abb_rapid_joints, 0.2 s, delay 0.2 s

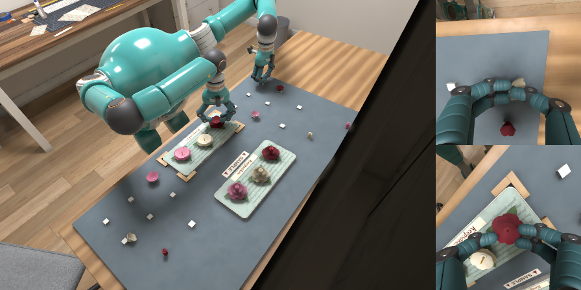R joints 137 37 -75 103 109 -94 36, 402 44 46, 0 -5 -100, 49 87 -5, 27, tips 0 -24 129, 12 22 130, -12 17 130. L joints 141 119 -95 137 -71 92 140, 342 348 24, 0 -2 -100, -5 100 -2, 0, tips 0 10 129, 12 -4 130, -12 -4 130. Torso joints 319. Base. Camera 947 -353 715, -52 37 -77, 65 76 -7
T_ROB_R: MoveAbsJ [136.8,36.9,-75.3,102.5,108.8,-94.1,35.6], vmax, fine, tool0;
T_ROB_R: g_MoveTo 26.6;
T_ROB_R: Set_thumb [0.0,-24.4,129.4];
T_ROB_R: Set_index [11.5,21.6,130.1];
T_ROB_R: Set_middle [-11.5,17.0,130.3];
T_ROB_L: MoveAbsJ [141.4,118.8,-95.3,136.6,-70.7,91.9,139.7], vmax, fine, tool0;
T_ROB_L: g_MoveTo 0.0;
T_ROB_L: Set_thumb [0.0,9.7,129.2];
T_ROB_L: Set_index [11.5,-4.2,130.2];
T_ROB_L: Set_middle [-11.5,-3.9,130.3];
Set_torso [318.7];
Set_base [0.0,0.0,0.0];

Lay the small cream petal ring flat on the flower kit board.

T_ROB_R: MoveAbsJ [136.7,36.9,-75.3,102.5,108.8,-94.2,35.5], vmax, fine, tool0;
T_ROB_R: g_MoveTo 36.0;
T_ROB_R: Set_thumb [0.0,-30.8,129.5];
T_ROB_R: Set_index [11.5,28.5,130.1];
T_ROB_R: Set_middle [-11.5,25.4,130.4];
T_ROB_L: MoveAbsJ [142.9,115.5,-91.8,133.7,-67.9,95.9,135.5], vmax, fine, tool0;
T_ROB_L: Set_thumb [0.0,8.4,128.5];
T_ROB_L: Set_index [11.5,-2.4,129.4];
T_ROB_L: Set_middle [-11.5,-2.5,129.2];
Set_base [-0.1,0.0,0.0];
